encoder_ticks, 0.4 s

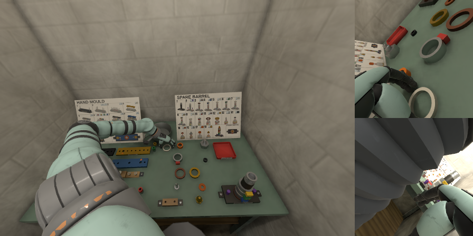R joints -48 20 -5 132 89 -59 -66, 154 -174 13, 24 27 -93, 51 78 36, 81, tips 13 -10 103, 18 89 104, 3 90 105. L joints 2 78 -27 85 131 -45 -58, 365 473 12, 0 -1 -100, -72 70 -1, 64, tips 13 -1 105, 20 -78 106, 5 -77 105. Torso joints 296. Base. Head 45 36. Camera 90 64 637, 53 57 -63, 70 -71 -5
1501,2274,1992,3550,3062,1375,1301,81,13,-10,103,18,89,104,3,90,105,2072,2931,1738,3020,3541,1534,1385,64,13,-1,105,20,-78,106,5,-77,105,296,0,0,2048,2559,2458

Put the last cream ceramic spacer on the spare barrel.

1502,2274,1991,3550,3060,1375,1301,81,13,-10,103,18,89,104,3,90,105,2073,2929,1737,3019,3538,1535,1385,55,13,-6,105,20,-74,106,5,-72,105,296,0,0,2048,2558,2458
